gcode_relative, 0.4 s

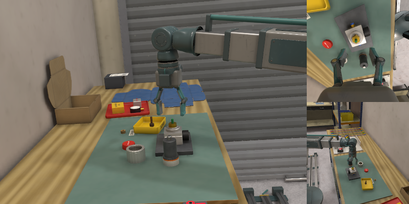R 580 -269 137, 0 0 -100, -96 29 0, 64. Camera 557 742 447, 7 -96 -26, -100 -5 -8

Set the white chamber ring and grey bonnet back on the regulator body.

G91 G1 X4.8 Y78.3 Z-11.2 A0.2 B0.4 C29.8 S63.6
